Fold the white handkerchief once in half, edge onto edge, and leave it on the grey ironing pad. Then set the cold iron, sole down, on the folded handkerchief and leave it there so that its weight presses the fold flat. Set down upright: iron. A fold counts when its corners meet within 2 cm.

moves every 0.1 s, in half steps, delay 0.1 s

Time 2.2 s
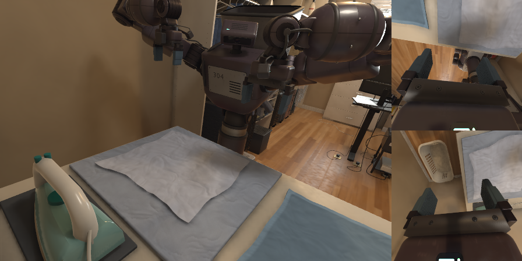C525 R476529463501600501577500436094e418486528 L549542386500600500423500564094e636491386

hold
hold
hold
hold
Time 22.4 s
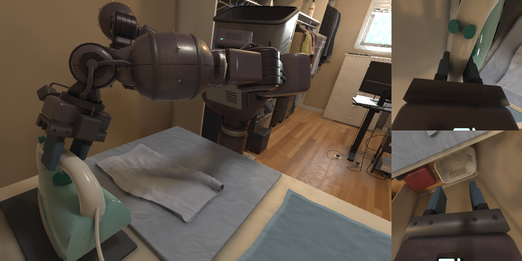C525 R441547423488599490428484432050e415498509 L445562328472590467558544569030e538517377

L532486537
L552478560e572456474
L564478574e583450477
L568484581e583454481
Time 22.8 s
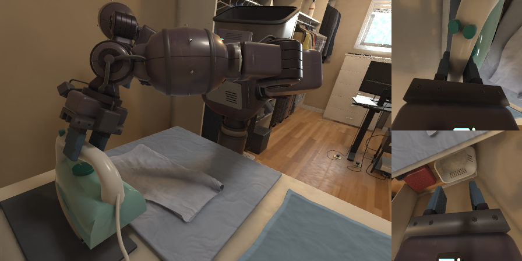C525 R441547423488599490428484432050e415498509 L452560337472590466558544569030e548512373

L570486580e579460486
L571488582501498502500e573464491
L572488584501496502500e569466496
L572492584501494502500e561472498
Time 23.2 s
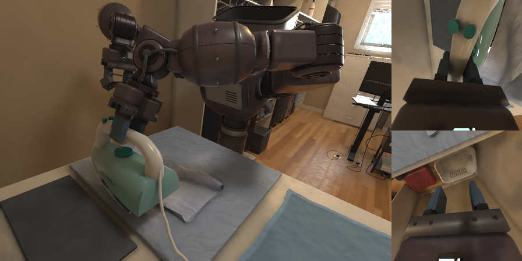C525 R440547423488599490428485432050e415498509 L467558353472590466557544569030e565503370

L571500582500494500500e555480499
L564512574500494500500e543490499
L556518567501494502500e534494499
L536536544e514506497
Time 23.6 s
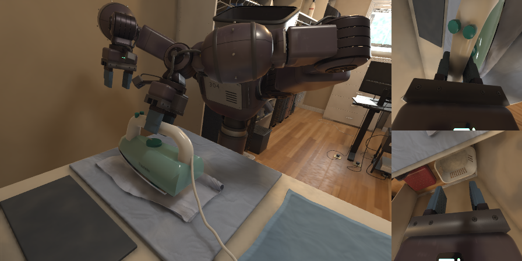C525 R441547423488599490428485432050e415498509 L481560369473590465554544572030e577499370

L513546516e497516495
L501542502e490518494
L501524502e489514497
L503510505e495508498
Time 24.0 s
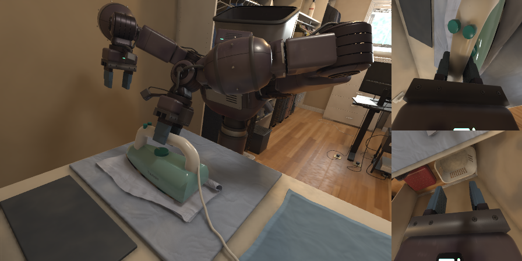C525 R440548423488599490428485432050e414498509 L484569372473590464553544572030e578501368

Le495506498
hold
L501508502502500499500
hold
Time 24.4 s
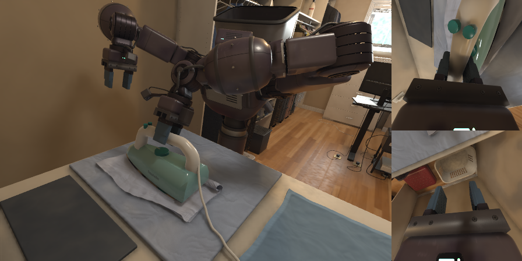C525 R441548423488599490428485432050e415498509 L485569373473590464553545572030e578501368

L500494500501500502500
hold
hold
hold
